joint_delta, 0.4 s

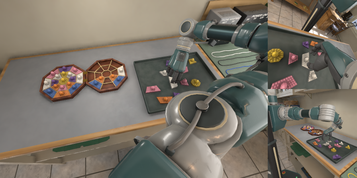R joints 72 110 -92 100 123 -92 -128, 211 -478 860, 1 0 -100, -40 92 0, 36, tips 15 21 124, 24 72 125, 6 72 125, -10 40 66, -22 39 60. Torso joints 635. Base. Head -46 57. Camera 99 -56 1343, 38 -39 -84, -72 -69 0

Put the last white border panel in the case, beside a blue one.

R497496493495498508495494t500505500i499495500m500496500r500500499l500500500 B500500500 E500500
